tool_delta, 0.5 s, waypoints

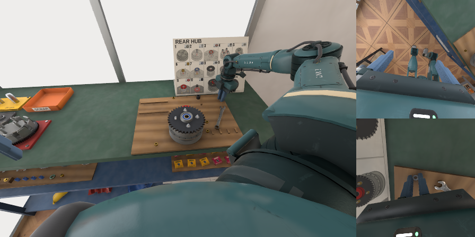R 241 463 596, 0 100 0, 46 0 -89, 15. L -353 224 86, 0 100 0, 79 0 62, 110. Base. Head -38 47. Camera 484, 0 73 69, 100 0 0

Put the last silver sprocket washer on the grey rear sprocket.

R377532422500500500485 L500500500 B500500500 E501500
